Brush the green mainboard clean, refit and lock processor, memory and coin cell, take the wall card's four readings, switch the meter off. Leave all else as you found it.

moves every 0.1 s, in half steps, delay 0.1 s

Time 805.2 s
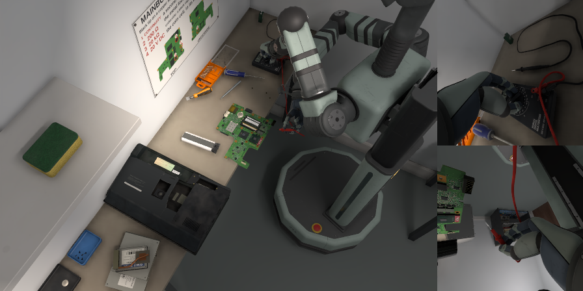C561 R554784424435500424558564450005t513529604i520546605m506546605r492536547e612756526 L546795518500600501544501410020t512477604i520447605m505443605r492466551e550689455

L500510494498538501500t502479493i498509497m499512496
L500510494499550498500
L500512494499554498500t502477492i498510497m499513495r500499499
L500512494498556501500
L498512494498556501500t503475491i498511496m500514495
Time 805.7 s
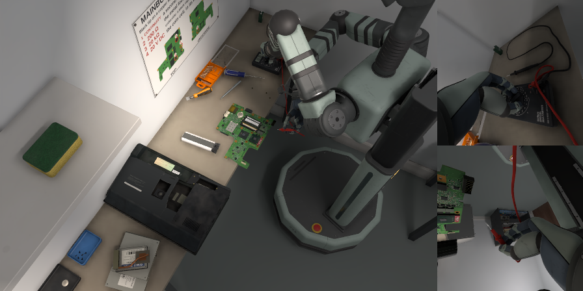C561 R554784424435500424558564450005t513529604i520546605m506546605r492536547e612756526 L546795518501600501514501401020t512477604i520447605m505443605r492465550e542689452

L498512494498556501500t503474490m500514494r500500499
L498512492500556500500
L497512495500552500500t503472489i498512496m500515494r500500499
L497512495498546501500t503471488i498513495
L497512495498528501500t503470487m500516493
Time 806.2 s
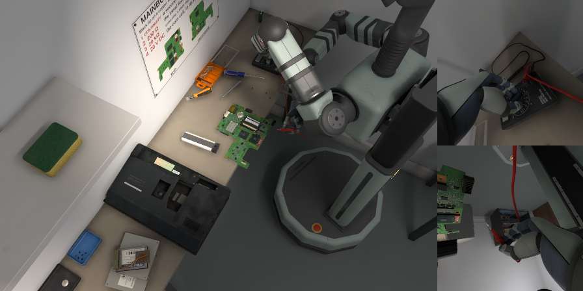C561 R554784424435500424558564450005t513529604i520546605m506546605r492536547e612756526 L546794517501600501465501406019t513477604i520447605m505443605r492465549e535693450

hold
Lt504468486i497514495m499517493r500500499
hold
Lt504468485i497515494m499518492
L497510495t503476491i498509497m499513495r500500501
